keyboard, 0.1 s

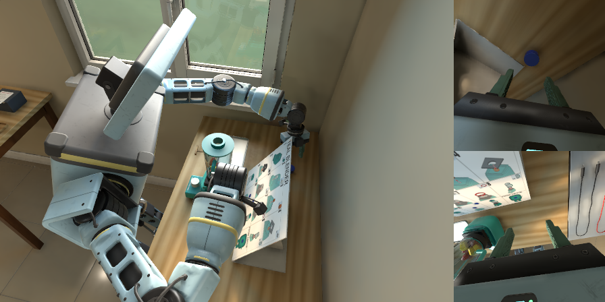R 15 729 391, 0 100 1, -19 1 -98, 66. L 300 900 798, 7 97 -22, 96 -1 29, 64. Base. Camera 1005, 1 74 68, 100 -1 0

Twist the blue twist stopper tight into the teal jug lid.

R> d1 f7 s6 L> f9 q2
